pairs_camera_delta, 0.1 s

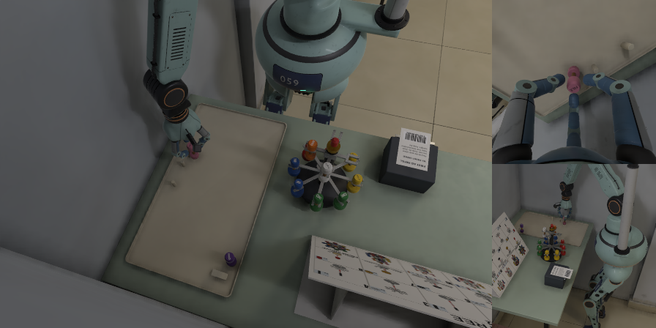R -155 -53 970, 7 45 89, -100 5 5, 33, tips 0 -25 147, 21 12 146, -21 12 147. Base. Camera 1677, -7 -45 -89

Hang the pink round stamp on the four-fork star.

position x=+0 y=+0 z=+0 grip=-9 thumb thumb_x=+0 thumb_y=+5 thumb_z=+0 index index_x=-3 index_y=-2 index_z=+0 middle middle_x=+5 middle_y=-2 middle_z=+0 | base forward=+0 left=+0 turn_left=+0.0
